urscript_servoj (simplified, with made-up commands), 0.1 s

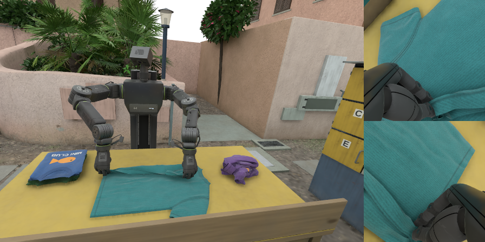R joints 96 27 -119 71 -85 58 -137, 600 -164 804, -42 -1 -91, 91 1 -42, 0, tips 12 31 105, 18 42 105, 4 43 105, -11 38 102, -23 40 92. L joints 88 16 -110 36 100 -62 21, 679 193 813, -38 -1 -93, -93 -1 38, 0, tips 13 -34 105, 18 -44 106, 3 -40 106, -10 -38 103, -23 -40 92. Torso joints 631. Base. Camera 1365 5 1329, -92 21 -32, 19 98 7
right: servoj([1.6797, 0.4747, -2.0806, 1.2442, -1.4807, 1.0082, -2.3861])
right: rq_move(255)
right: set_thumb([0.012, 0.031, 0.105])
right: set_index([0.018, 0.042, 0.105])
right: set_middle([0.004, 0.043, 0.105])
right: set_ring([-0.011, 0.038, 0.102])
right: set_little([-0.023, 0.040, 0.092])
left: servoj([1.5326, 0.2820, -1.9113, 0.6264, 1.7469, -1.0889, 0.3618])
left: rq_move(255)
left: set_thumb([0.013, -0.034, 0.105])
left: set_index([0.018, -0.044, 0.106])
left: set_middle([0.003, -0.040, 0.106])
left: set_ring([-0.010, -0.038, 0.103])
left: set_little([-0.023, -0.040, 0.092])
set_torso([0.631])
set_base([0.000, 0.000, 0.0000])

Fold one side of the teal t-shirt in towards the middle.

right: servoj([1.6765, 0.4699, -2.0801, 1.2361, -1.4784, 1.0106, -2.3899])
right: set_thumb([0.020, 0.074, 0.074])
right: set_index([0.015, 0.017, 0.091])
right: set_middle([0.004, 0.030, 0.097])
left: servoj([1.5214, 0.2668, -1.9067, 0.5931, 1.7493, -1.0878, 0.3442])
left: set_thumb([0.020, -0.077, 0.073])
left: set_index([0.015, -0.017, 0.090])
left: set_middle([0.005, -0.026, 0.097])
set_base([0.000, 0.000, 0.0001])
